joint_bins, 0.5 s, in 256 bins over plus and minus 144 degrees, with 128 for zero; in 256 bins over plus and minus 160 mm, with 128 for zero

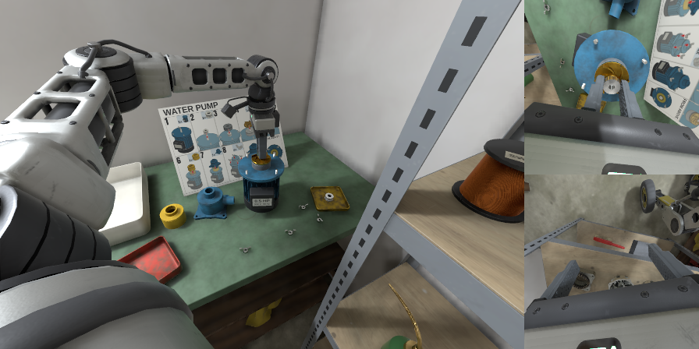R joints 46 135 -120 133 67 -25 3, 13 -457 46, 0 0 -100, 0 100 0, 110. L joints 105 57 -110 81 -81 85 161, 497 372 199, 0 0 -100, 66 75 0, 24. Torso joints 435. Base. Head 39 39. Camera 107 54 520, 60 49 -63, 63 -78 0

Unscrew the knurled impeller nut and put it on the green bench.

128 128 128 128 128 128 128 255 128 128 128 128 128 128 130 84 128 128 128 128 128 128
